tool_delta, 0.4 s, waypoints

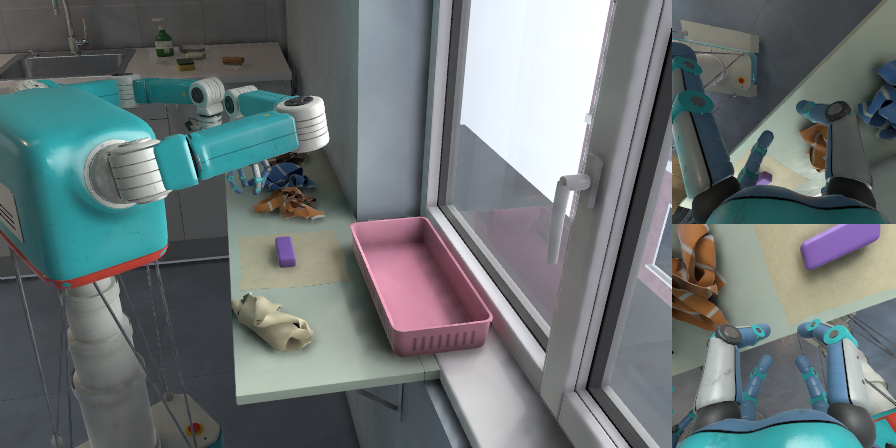R -218 626 1386, 1 100 -1, -84 0 -54, 44, tips 0 -29 123, 29 0 123, 0 29 123, -29 0 124. L -336 650 1552, 0 100 -1, -13 1 99, 40, tips 0 27 123, 96 0 109, 0 -27 123, -96 0 108. Base. Camera 768, 0 47 88, 100 1 0

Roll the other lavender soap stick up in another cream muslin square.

R500502499t500500500i500500500m500500500r500500500 L502499499500500500500t500500500m500500500r501500500 B536502483
